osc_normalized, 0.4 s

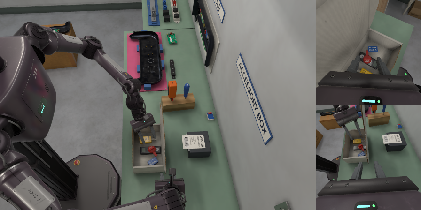R 568 -205 209, 0 70 -72, 100 0 0, 34. L 498 15 120, 27 -55 -79, -91 -42 -2, 51. Base. Camera 505 -508 1189, 4 56 -83, 100 -7 0

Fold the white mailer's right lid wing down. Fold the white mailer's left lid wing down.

[-0.001, 0.004, 0.001, 0.000, 0.000, 0.000, 0.37, -0.085, 0.366, 0.432, -0.068, -0.134, -0.295, 0.39, 0.000, 0.000, 0.000]
